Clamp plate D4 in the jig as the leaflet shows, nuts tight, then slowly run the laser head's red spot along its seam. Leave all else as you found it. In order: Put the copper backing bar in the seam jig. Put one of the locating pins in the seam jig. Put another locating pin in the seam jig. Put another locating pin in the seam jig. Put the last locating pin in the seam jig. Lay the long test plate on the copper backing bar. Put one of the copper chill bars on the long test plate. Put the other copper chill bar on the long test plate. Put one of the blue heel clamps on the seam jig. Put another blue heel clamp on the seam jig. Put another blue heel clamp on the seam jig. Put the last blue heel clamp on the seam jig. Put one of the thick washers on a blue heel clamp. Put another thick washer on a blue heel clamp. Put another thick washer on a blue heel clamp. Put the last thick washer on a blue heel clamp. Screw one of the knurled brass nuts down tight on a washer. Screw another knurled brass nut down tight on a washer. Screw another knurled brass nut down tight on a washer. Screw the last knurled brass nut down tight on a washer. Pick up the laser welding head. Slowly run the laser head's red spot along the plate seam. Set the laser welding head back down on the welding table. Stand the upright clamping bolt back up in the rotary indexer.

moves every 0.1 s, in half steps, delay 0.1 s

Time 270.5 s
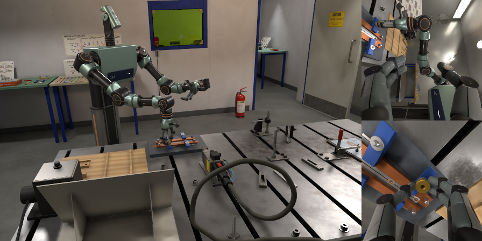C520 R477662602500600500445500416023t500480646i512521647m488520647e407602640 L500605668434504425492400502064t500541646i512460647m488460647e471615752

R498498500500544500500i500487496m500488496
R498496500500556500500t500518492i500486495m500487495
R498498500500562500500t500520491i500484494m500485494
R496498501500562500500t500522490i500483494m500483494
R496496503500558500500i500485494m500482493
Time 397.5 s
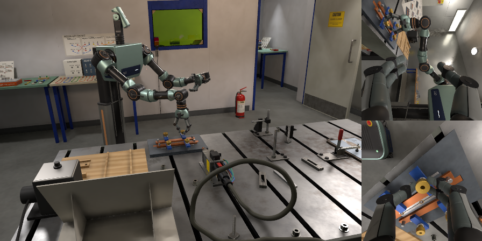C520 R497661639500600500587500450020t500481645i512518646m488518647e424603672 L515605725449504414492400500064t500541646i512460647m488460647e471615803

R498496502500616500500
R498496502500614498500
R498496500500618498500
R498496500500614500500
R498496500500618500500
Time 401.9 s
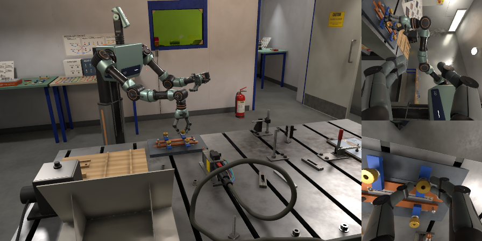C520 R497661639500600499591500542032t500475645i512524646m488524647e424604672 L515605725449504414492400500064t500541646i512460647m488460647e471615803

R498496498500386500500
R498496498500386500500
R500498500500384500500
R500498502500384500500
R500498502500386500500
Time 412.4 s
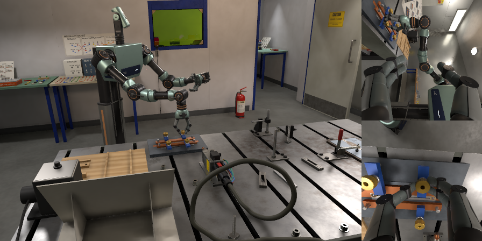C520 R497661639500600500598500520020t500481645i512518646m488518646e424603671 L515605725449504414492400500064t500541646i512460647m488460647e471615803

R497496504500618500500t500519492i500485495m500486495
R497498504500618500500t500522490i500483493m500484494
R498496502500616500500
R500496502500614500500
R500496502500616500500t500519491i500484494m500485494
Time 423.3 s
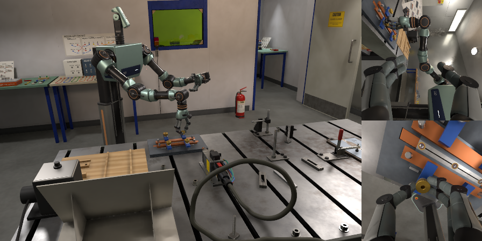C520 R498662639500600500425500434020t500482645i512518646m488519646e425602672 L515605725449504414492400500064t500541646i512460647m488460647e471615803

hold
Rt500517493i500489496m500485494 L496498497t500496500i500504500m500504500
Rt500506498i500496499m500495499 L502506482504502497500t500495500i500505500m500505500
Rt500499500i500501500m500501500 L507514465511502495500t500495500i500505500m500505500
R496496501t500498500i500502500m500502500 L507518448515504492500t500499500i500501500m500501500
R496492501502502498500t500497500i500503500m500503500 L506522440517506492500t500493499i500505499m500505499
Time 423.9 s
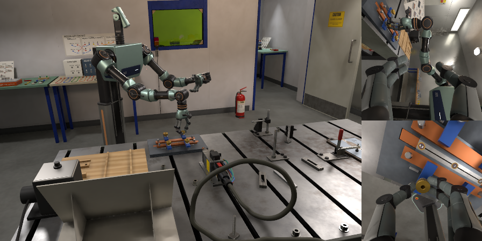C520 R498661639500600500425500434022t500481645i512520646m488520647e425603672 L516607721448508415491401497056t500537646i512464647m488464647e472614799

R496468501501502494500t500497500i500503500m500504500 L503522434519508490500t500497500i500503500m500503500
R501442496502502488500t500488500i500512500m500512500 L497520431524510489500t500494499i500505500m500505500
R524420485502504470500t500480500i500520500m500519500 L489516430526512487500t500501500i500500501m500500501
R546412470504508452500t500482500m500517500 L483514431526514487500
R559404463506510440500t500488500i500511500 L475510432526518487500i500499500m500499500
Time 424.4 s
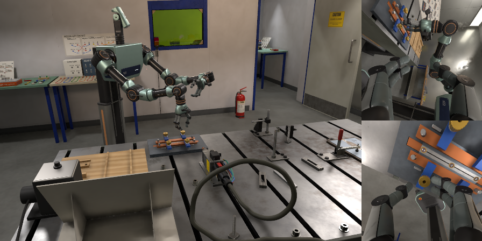C520 R499653639507600501424506435038t500473645i512527646m488527647e422605671 L517613706443525422483403482047t500532645i512468646m488468646e477606781

R562406462506510438500 L472506438526518487500
R564404462506508436500 L469504445526518487500
R563406464508508437500 L468502455526518487500
R557416469510506443500 L468498466522518487500
R548428474508506453500 L473496474518516488500
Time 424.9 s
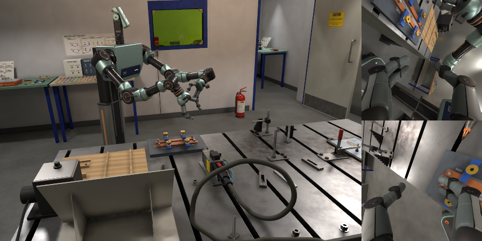C520 R517628629558582504434549443067t500457645i512542646m488541647e416606662 L511616689436548440468412464049t500534645i512467647m488467647e479593763

R528456486504504470500 L483496488511508493500
R508484497 L492496499
hold
L497498506500500500500
L497498504
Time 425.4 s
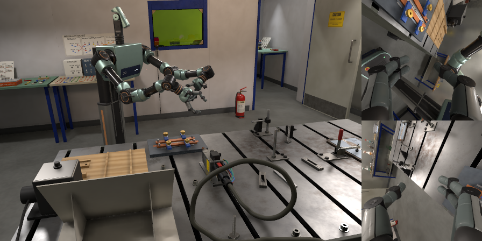C520 R526616625578562505449568448067t500457645i512542646m488542647e415606659 L506616685434558452460419458050t500534645i512467647m488467647e478588757

hold
hold
hold
R499498504
R499498506
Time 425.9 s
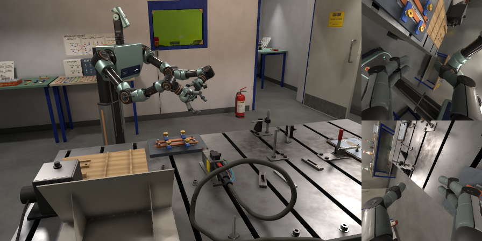C520 R526616625578562505449568448067t500457645i512542646m488542647e415606659 L507616685434558452460419458050t500534645i512467647m488467647e479588757

hold
hold
hold
B502501499
B506502495
B513504490
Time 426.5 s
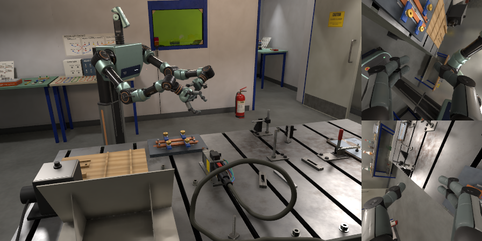C520 R526616625578562505449568448067t500457645i512542646m488542647e415606660 L507616685434558452459419458050t500534645i512467647m488467647e479588757

B521506484
B529508479
L504500501 B535510474
B540511470
B545513465
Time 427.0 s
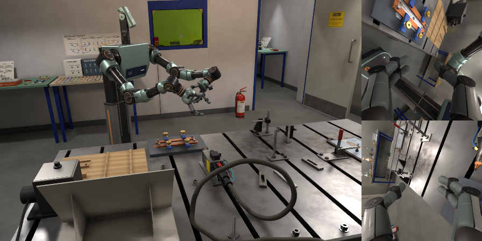C520 R530616613578562500446568451067t500457645i512542646m488542647e422606655 L514616674431558456457419460050t500534645i512467647m488467647e491587748

B549514462
B553515459
B557515456
R500498500 B561516454
L500500500 B561516454
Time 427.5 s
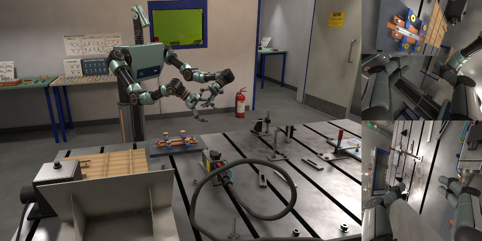C520 R535616583577562487438568461067t500457645i512542646m488542647e434606643 L530616645425558468451419468050t500534645i512467647m488467647e516587725

B562516453
B560516453
B559516454
B559516455
B555515458
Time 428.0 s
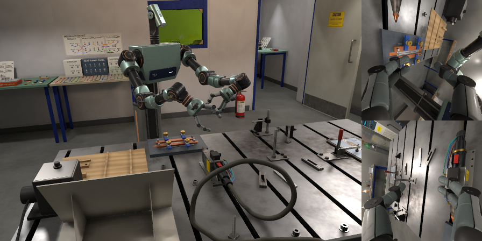C520 R536616549574562474433568472067t500457645i512542646m488542647e446606626 L541616612421558481446419477050t500534645i512467647m488467647e541588693

B551514461
B546513465
B540511470
B535510473
B528508478
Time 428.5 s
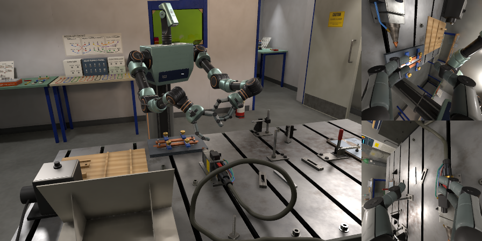C520 R533616524570562464429568481067t500457645i512542646m488542647e454606611 L546616585419558492444419484050t500534645i512467647m488467647e557588664

B522507482
B515505488
B507502495
hold
hold
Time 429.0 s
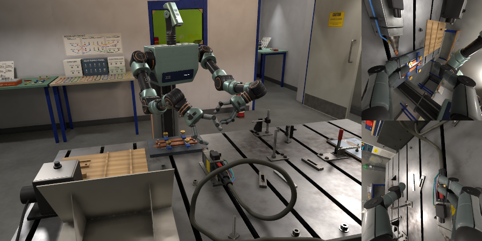C520 R531616515568562461429568485067t500457645i512542646m488542647e456606605 L547617576419558496443419487050t500534645i512467647m488467647e563588652

hold
hold
hold
R502500500 L502500502
R499504504e502504498 L499504504e502502498
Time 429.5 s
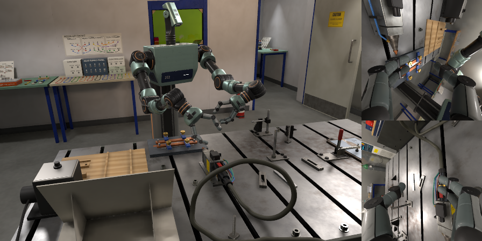C520 R530616515568562461429568484067t500457645i512542646m488542647e456606605 L546616576419558496443419487050t500534645i512467647m488467647e563588652

R497516506e502518498 L497516506e502514498
R497530504e502530498 L497530506e503528496
R500542502e502538498 L497542504e503534496
R500552500e502542500 L500552502e502536498
R500550502e502540500 L500550502e502536498
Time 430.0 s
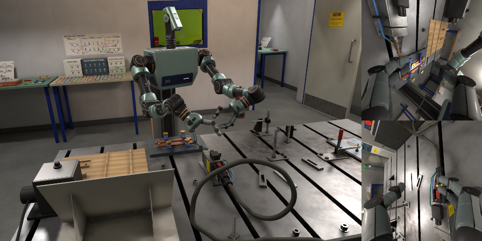C520 R530623515568562461429568484067t500457645i512542646m488542647e456612605 L546623576419558496443419487050t500534645i512467647m488467647e563594652

R499542504e502538498 L499542504e502536498
R499536504e502538498 L499538506e502534498
R499534504e503536496 L499534506e503534496
R500536502e503536496 L499536504e503534496
R500536502e503536496 L498538502e503534496
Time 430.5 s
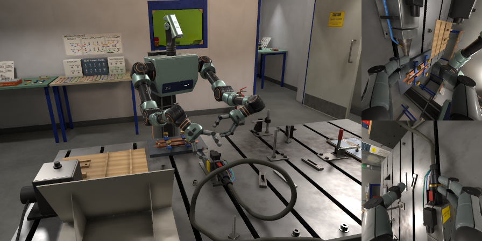C520 R530636515568562461429568484067t500457645i512542646m488542647e456624606 L546636576419558496443419487050t500534645i512467647m488467647e563605652

R500542502e502540498 L497542504e503536496
R500538502e502538498 L499538504e502534498
R499538504e502538498 L499536504e502534498
R499536504e502538498 L499536504e503534496
R500538502e502538498 L499538504e502534498
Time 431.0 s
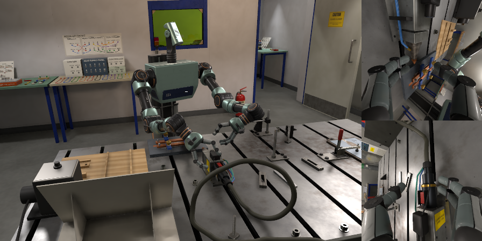C520 R530647515568562461429568484067t500457645i512542646m488542647e456635606 L546647576419558496443419487050t500534645i512467647m488467647e563616652

R500534502e503536496 L499534504e503534496
R500522502e503530494 L499522504e503530496
hold
L497500504
hold
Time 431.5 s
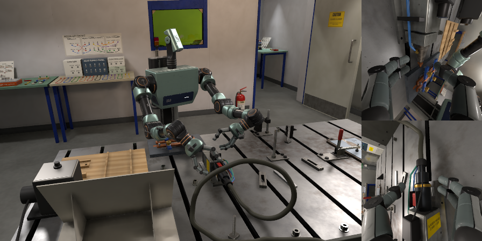C520 R530654515568562461429568484067t500457645i512542646m488542647e456644605 L546654576419558496443419486050t500534645i512467647m488467647e563626652

hold
hold
R521514493500498500500 L480518501
R545528482 L458534500498498500500
R555536477500498500500 L441544500
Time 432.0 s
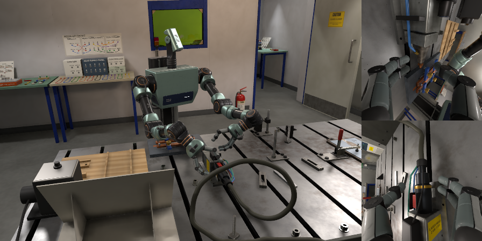C520 R533656514568562462429568484067t500457645i512542646m488542647e457643605 L543657576419558496443419487050t500534645i512467647m488467647e562626652

R550538476 L443540501
R543534479 L449534501
R535528482 L460528501
R530522488 L466522501
R525520491 L469518502
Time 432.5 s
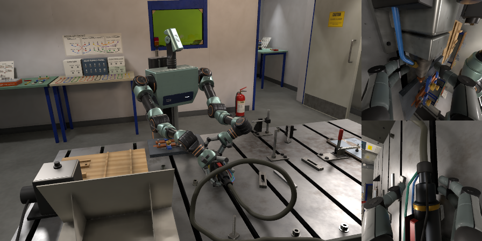C520 R545665508569562463429568483067t500457645i512542646m488542647e466632600 L530666575419558495443419487050t500534645i512467647m488467647e553634654

R513510496 L482510502
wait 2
Rm500502500
Li500498500
R499500504t500505500i500495500m500495500 L499498504500500502500t500492500i500508500m500508500
R501502504 L497498504499500506500t500488500i500512500m500512500
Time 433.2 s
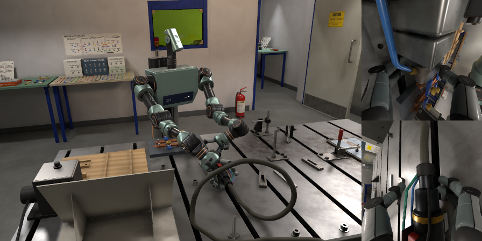C520 R548667506568562462429568483067t500457645i512542646m488540647e469626598 L527668575419558495443419487049t500534645i512469646m488467647e550635654

R504504503500500498500t500505500i500495500m500495500 L498498502499500510500t500488500m500512500
R504502503501500496500t500505500i500495500m500495500 L500498502497500510500t500497499i500502499m500503499
R501502504501500496500t500499500i500495500m500495500 L497496504497500510500t500489497i500508498m500509498
R501502504501500496500t500499500i500495500m500495500 L496496503497500510500t500487496i500510497m500510497
R499502504i500495500m500495500 L497496504499500508500t500483494i500514496m500513496
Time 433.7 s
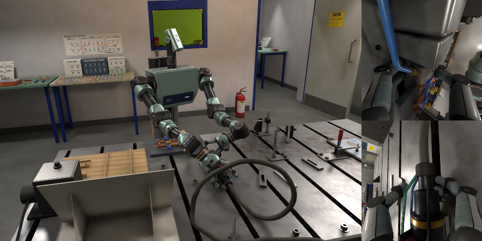C520 R549669506570561463430570484054t500462645i512534647m488532647e469625598 L527668575414551494450414488024t500520644i512479646m488480646e551635655

Ri500495500m500495500 Li500514496
Ri500495500m500495500 Lt500489496
Ri500495500m500495500 L504496501498500500500t500495499i500509498m500505499
Ri500495500m500495500 Lt500499501i500505499m500502501
Ri500495500m500495500 Lt500502501i500502499m500499501
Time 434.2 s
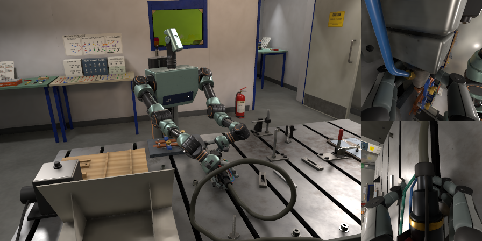C520 R549669506570561463431570484048t500461645i512527647m488525647e469624597 L526669575413549494452413489011t500513643i512484645m488487644e552635655

Ri500495500m500495500 Lt500503501i500501500m500498501
Ri500495500m500495500 L504494503t500504501i500501500m500497501
R497496508i500495500m500495500 Li500501500
Ri500495500m500495500 Lt500503501i500500499m500497501
Ri500495500m500495500 Lt500503501i500498500m500497501
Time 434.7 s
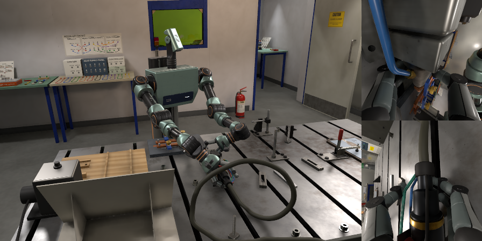C520 R549669506570561463431570484042t500460645i512520647m488518647e469625598 L526668575413549494452413489018t500518644i512482647m488484646e552635655

Ri500495500m500495500 Li500498500
Ri500495500m500495500 Lm500498500
Ri500495500m500500499
Ri500494500m500501500
Ri500499499m500498499
Rt500511499i500493497m500491498
Rt500521496i500486493m500484494 Li500501499
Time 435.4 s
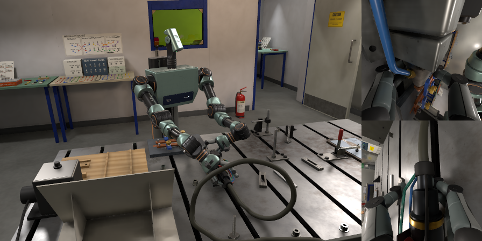C520 R549669506570561463431570484038t500460645i512515648m488515647e469625598 L527668575413549494452413489023t500520645i512479647m488481646e552635655

Rt500527493i500481491m500481492
Li500502499
Rt500525494i500482493m500482493 Li500502500
Rt500523494
Ri500483493 L495494505
Li500502500
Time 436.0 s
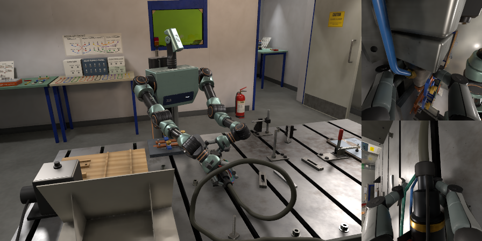C520 R550669506570561463431571485028t500466644i512511646m488510645e469625598 L527668575413549494452413489023t500520645i512480647m488480646e552635655

hold
L497496506
Li500503499
hold
R493488507 L497490506
R493476505496498501500 L499480506
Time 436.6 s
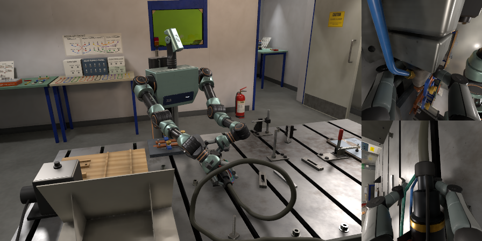C520 R550669506570561463431571485028t500466644i512511646m488510645e469625598 L526668575413549494452413489023t500520645i512480647m488480646e552635655

R495458505 L499466506
R501436504492498499500 L503452504496500499500i500506498
R507412505488498498500 L508436503492500497500i500510497m500505499
R513396506486498498500i500482492m500480492 L514426504490500497500i500514496m500508498
R517382510486498496500 L519426507488500496500i500516496m500509498
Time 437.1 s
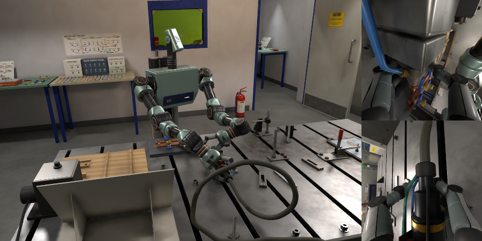C520 R550660506571560462431571483027t500468644i512512646m488512646e469627599 L527660574413550493451413490030t500520645i512472649m488474648e551636655

R521384509484498496500 L526434505484500496500i500517495m500510498
R527390508480496495500 L528440502483498494500i500517495m500510498
R531392508478496495500 L532446500481498493500i500517495m500510498
R535392511476498495500 L536450499479500493500i500517494m500509497
R537394513474498497500 L540456499477500493500i500517494
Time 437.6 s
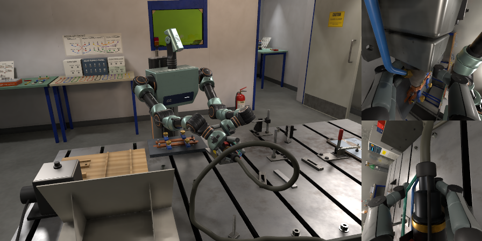C520 R558636506574551456435571474027t500469644i512513646m488513646e473623599 L535646573416552485448415501024t500520645i512477648m488480647e554635655

R541392513472496496500 L545460498475498493500
R542394518470496496500 L545464496475498493500i500516494
R542396518469496494500 L547466494473498492500
R544396520469496494500 L549470492471498492500
R540404521470498496500 L545474494475498493500m500503499
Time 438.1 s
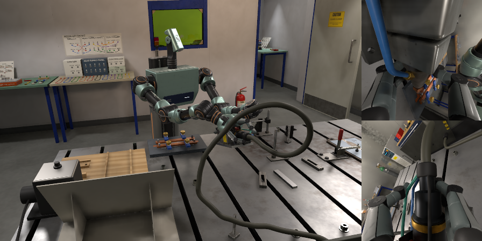C520 R570614507577536448440568458027t500469644i512513647m488513646e479617601 L547639570419552473443420518021t500520645i512481646m488483646e560633656

R535414523472498496500 L539478495477498493500
R527426522474498497500 L533480498481498493500m500501500
R518438518478498499500 L524484501484500496500
R508450515 L514486504490500497500m500500501
Li500513496
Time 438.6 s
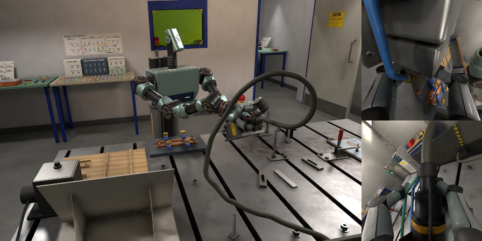C520 R579601509579523443443563447026t500470644i512513647m488513646e485612603 L557637567421550464439426530021t500520645i512481646m488483646e566631657

R492470511490498503500 L497490508m500499500
R490472511489498505500 Lm500499500
Lm500499500
R495472509491500505500 Lm500499500
hold
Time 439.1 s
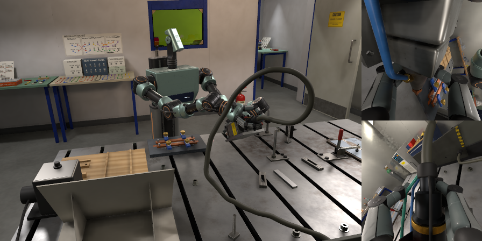C520 R579601509579523444443562446026t500470644i512513647m488513646e485612603 L557637567422550464439427530022t500520645i512480647m488482646e567631657

R494472511 Lm500499500
hold
hold
Li500514495
hold
hold
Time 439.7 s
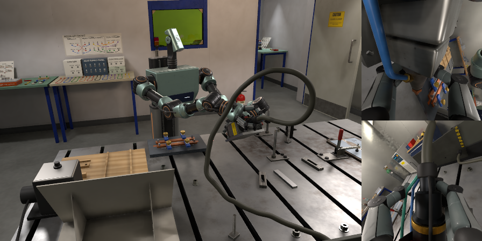C520 R579601509579523443443562446026t500470644i512513647m488513646e485612603 L557637567422550464439427530023t500520645i512480647m488481647e567631657

hold
hold
B495498500
B487496501
L494486511496500497500 B477493501
B468490501
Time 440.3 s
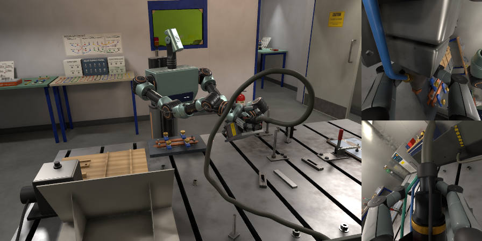C520 R579602510579524443443562446026t500470644i512514647m488513646e483612605 L556638568422550464439426530023t500520645i512480647m488481647e565631659

B460488502
R486468516489498505500 Li500514494 B453486503
R490472513 B446483503
B441481503
B438481503
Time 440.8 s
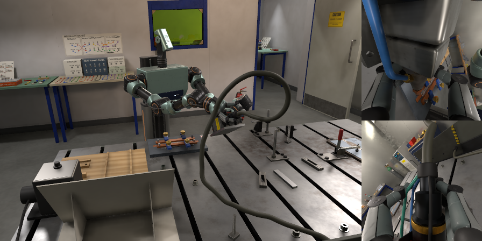C520 R563601528580524444443561445026t500470644i512514647m488513646e467612621 L540637585422550463439427530022t500520645i512481646m488481647e548631676

Li500514495 B436480503
B433479504
B433479504
B434480503
Li500512496 B437480503
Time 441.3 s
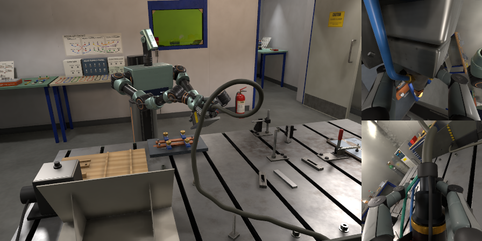C520 R536601556580524445444562445027t500470644i512514647m488513646e442612645 L512637613422550462438427529021t500520645i512483646m488481647e522631701

Li500511496 B443482503
Li500510496 B447483503
R493474507 B453486503
Li500508497 B461488502
B469491501
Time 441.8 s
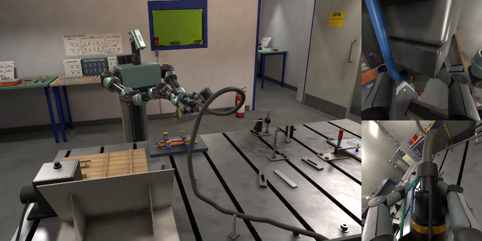C520 R515601577581524446445562444027t500470644i512514647m488513646e419611666 L490637634423550461438427529021t500520645i512484646m488481647e499631723

Li500507497 B478493501
Li500507497 B488496501
hold
R493468509 L501492508i500507497
Li500507497
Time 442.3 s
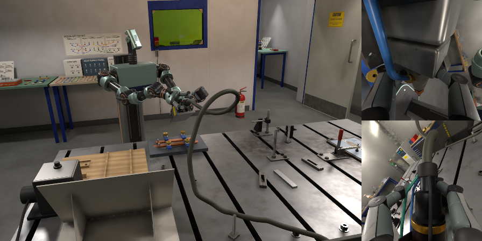C520 R510601583581524447445562444027t500470644i512514647m488513646e412611673 L484637640423550461438427528022t500520645i512482646m488481647e491631730

Li500507497
Li500507497
hold
hold
hold
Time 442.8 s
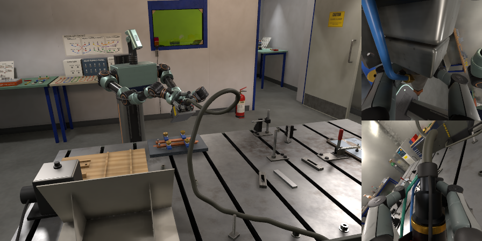C520 R510601583581524447445562444027t500470644i512514647m488513646e412611673 L485636640423550460438427529023t500520645i512480647m488481647e491631730

hold
Li500509497
R490482513493500505500 L494492511
R486478512494500503500 L493490507
R480460512488500500500 L494486499494502497500
